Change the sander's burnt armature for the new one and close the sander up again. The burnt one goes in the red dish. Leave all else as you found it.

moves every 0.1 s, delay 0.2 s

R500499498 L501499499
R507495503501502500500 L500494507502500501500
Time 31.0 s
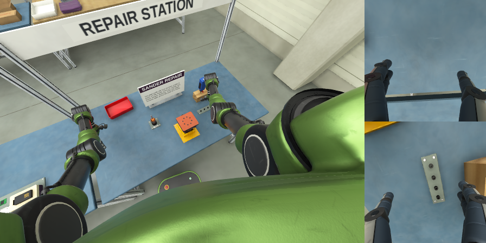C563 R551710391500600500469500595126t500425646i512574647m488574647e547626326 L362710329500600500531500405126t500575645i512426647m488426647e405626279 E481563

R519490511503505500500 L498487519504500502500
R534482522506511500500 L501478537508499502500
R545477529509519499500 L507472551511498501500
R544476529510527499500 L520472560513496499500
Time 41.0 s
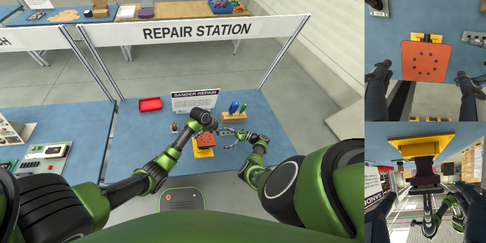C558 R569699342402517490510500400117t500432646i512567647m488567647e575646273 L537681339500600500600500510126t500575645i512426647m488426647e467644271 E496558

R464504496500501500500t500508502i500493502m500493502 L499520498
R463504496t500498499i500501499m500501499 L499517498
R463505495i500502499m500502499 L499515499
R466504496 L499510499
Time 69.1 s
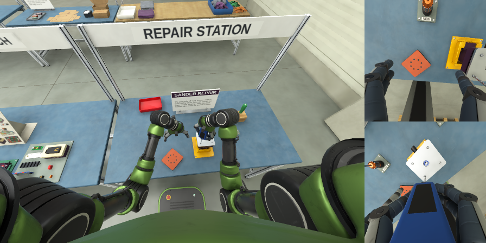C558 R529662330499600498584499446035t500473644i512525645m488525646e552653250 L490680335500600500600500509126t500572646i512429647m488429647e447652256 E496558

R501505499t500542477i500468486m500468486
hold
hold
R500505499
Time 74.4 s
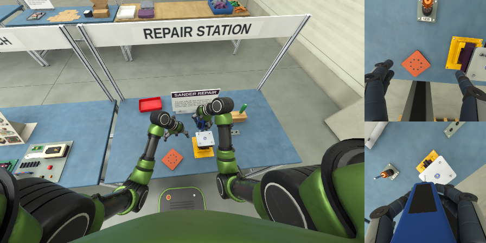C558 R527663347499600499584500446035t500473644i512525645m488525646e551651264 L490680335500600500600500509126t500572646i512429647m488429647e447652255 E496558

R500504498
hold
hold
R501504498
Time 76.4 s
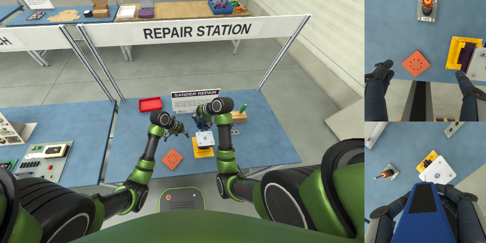C558 R527662347499600499584500446035t500473644i512525645m488525646e551651265 L490680335500600500600500509126t500572646i512429647m488429647e447652255 E496558

hold
hold
hold
hold
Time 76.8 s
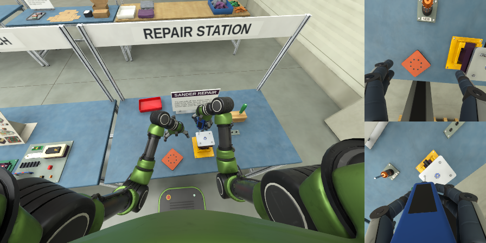C558 R527662347499600498584500446035t500473644i512525645m488525646e551651265 L490680335500600500600500509126t500572646i512429647m488429647e447652255 E496558

hold
hold
R501503498500504500500
R501503498500509500500
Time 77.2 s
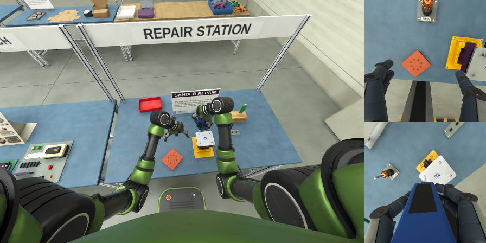C558 R527662347499600498584500446035t500473644i512525645m488525646e551651265 L490680335500600500600500509126t500572646i512429647m488429647e447652255 E496558

R501503498500513500500
R500502498499514499500
R500495498499510499500
R503487498500504499500
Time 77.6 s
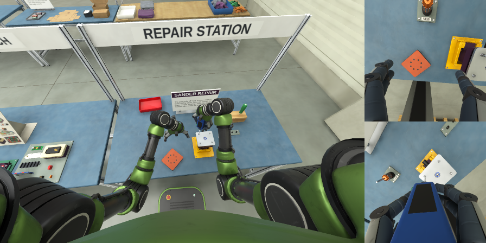C558 R528662347499600499577500436035t500473644i512525645m488525646e551652263 L490680335500600500600500509126t500572646i512429647m488429647e447652255 E496558

R513485500500495500500
R525487502500488500500
R534493502500486500500
R538497502500488500500
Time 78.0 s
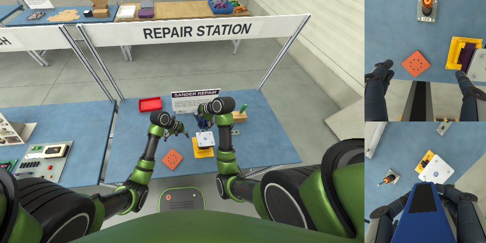C558 R530659346500600498577499436035t500473644i512525645m488525646e551651264 L490680334500600500600500509126t500572646i512429647m488429647e447652255 E496558

R537500502
R533502502
R521502502500499500500
R510500500
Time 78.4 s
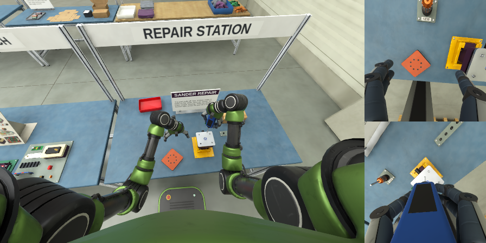C558 R542659347500600498584499446035t500473644i512525645m488525646e553651267 L490680334500600500600500509126t500572646i512429647m488429647e447652255 E496558

hold
hold
hold
hold
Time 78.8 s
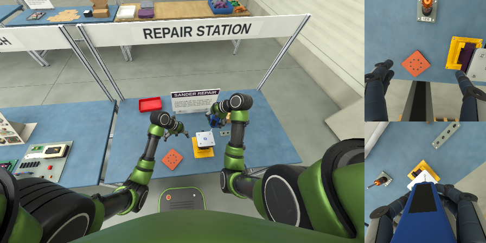C558 R546659348499600498584499446035t500473644i512525645m488525646e555651267 L490680334500600500600501509126t500572646i512429647m488429647e447652255 E496558

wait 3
R499502499
R500506499
R500508499
R500508499
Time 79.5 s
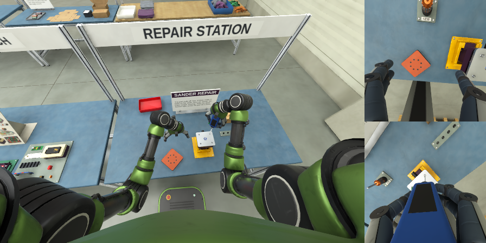C558 R546659348500600498584499446035t500473644i512525645m488525646e554651267 L490680334500600500600501509126t500572646i512429647m488429647e447652255 E496558

R500507499
R499507499
R499505499
hold
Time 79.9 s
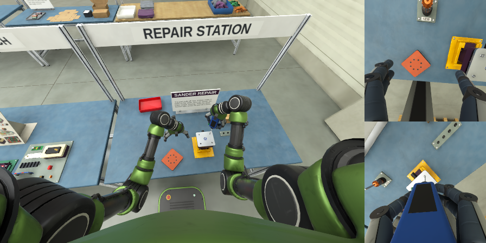C558 R547663348500600498584499446035t500473644i512525645m488525646e554651266 L490680334500600500600501509126t500572646i512429647m488429647e447652255 E496558

hold
R500504499500500500500
hold
hold
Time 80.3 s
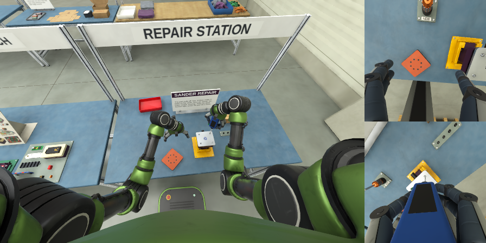C558 R547663349500600498584499446035t500473644i512525645m488525646e554651266 L490680335500600500600500509126t500572646i512429647m488429647e447652255 E496558

R499503498
hold
hold
hold
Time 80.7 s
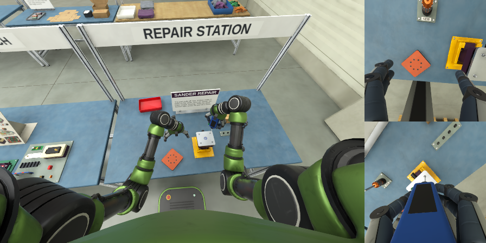C558 R547663349500600499584499446035t500473644i512525645m488525646e554651266 L490680335500600500600500509126t500572646i512429647m488429647e447652255 E496558

hold
hold
hold
hold
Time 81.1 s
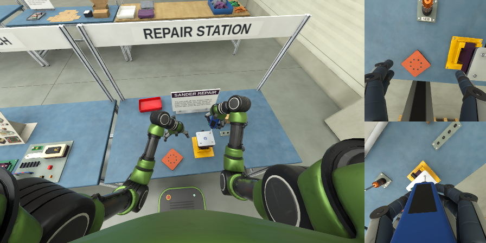C558 R547663349500600499584499446035t500473644i512525645m488525646e554651266 L490680335500600500600500509126t500572646i512429647m488429647e447652255 E496558

hold
hold
R500504498
hold
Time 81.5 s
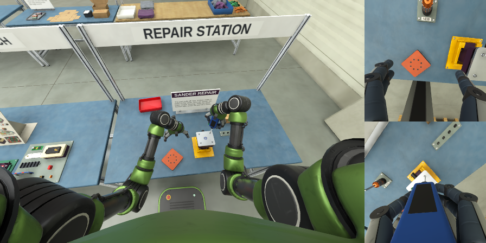C558 R547663349500600499584499446035t500473644i512525645m488525646e554651266 L490680335500600500600500509126t500572646i512429647m488429647e447652255 E496558

R499504498
R499504498
hold
hold
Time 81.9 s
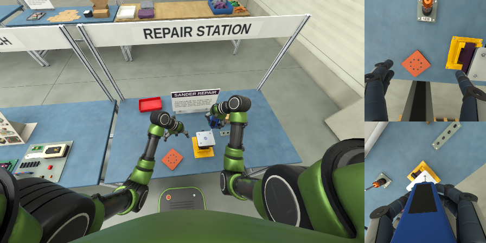C558 R547663349500600499584499446035t500473644i512525645m488525646e554651266 L490680335500600500600500509126t500572646i512429647m488429647e447652255 E496558

R500504498
hold
hold
R499504498
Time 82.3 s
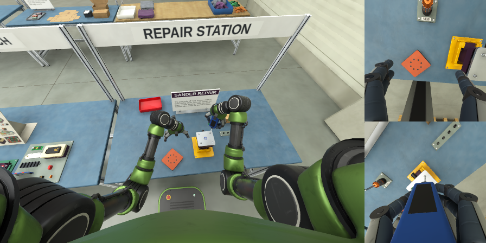C558 R547662349500600499584499446035t500473644i512525645m488525646e554651266 L490680335500600500600500509126t500572646i512429647m488429647e447652255 E496558

hold
hold
hold
hold
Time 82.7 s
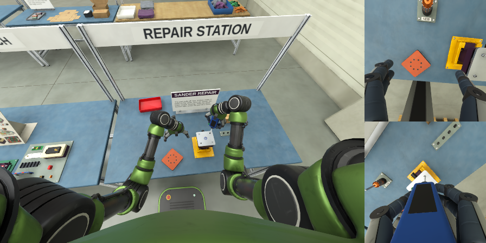C558 R547662349500600499584499446035t500473644i512525645m488525646e554651266 L490680335500600500600500509126t500572646i512429647m488429647e447652255 E496558

hold
hold
hold
hold
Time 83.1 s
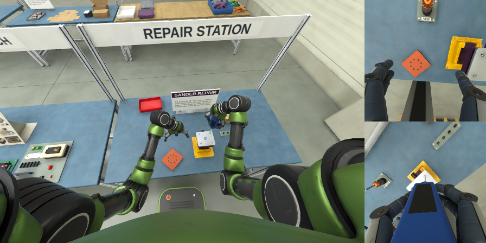C558 R547662349500600499584499446035t500473644i512525645m488525646e554651266 L490680335500600500600500509126t500572646i512429647m488429647e447652255 E496558

hold
hold
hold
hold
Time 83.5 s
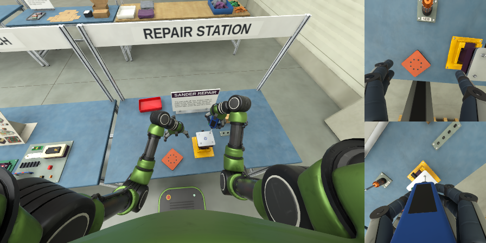C558 R547662349500600499584499446035t500473644i512525645m488525646e554651266 L490680335500600500600500509126t500572646i512429647m488429647e447652255 E496558

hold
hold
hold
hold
